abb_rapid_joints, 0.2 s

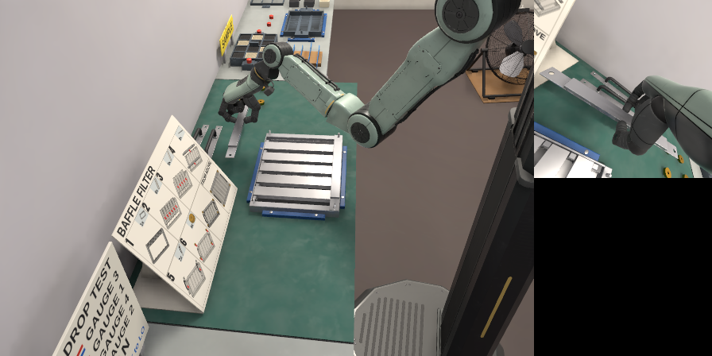R joints 30 23 87 22 -78 -35, 660 -231 99, 2 0 -100, 99 11 2, 10, tips 22 35 129, 24 75 131, 8 54 76, -13 52 68. Torso joints 711. Base. Camera 197 909 976, 24 -70 -67, -96 -27 -6
MoveAbsJ [30.1,22.7,87.3,21.7,-78.3,-34.8], vmax, fine, tool0;
g_MoveTo 10.3;
Set_thumb [22.1,35.2,128.8];
Set_index [23.6,75.1,130.6];
Set_middle [8.1,54.2,75.9];
Set_ring [-13.3,51.9,67.6];
Set_torso [711.5];
Set_base [0.0,0.0,0.0];

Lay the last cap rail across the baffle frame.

MoveAbsJ [27.3,16.2,97.6,20.3,-81.6,-31.2], vmax, fine, tool0;
g_MoveTo 0.0;
Set_thumb [22.6,42.7,125.8];
Set_index [24.8,66.4,126.6];
Set_middle [8.1,53.9,76.2];
Set_ring [-13.3,52.0,67.6];
Set_base [0.1,0.0,0.0];
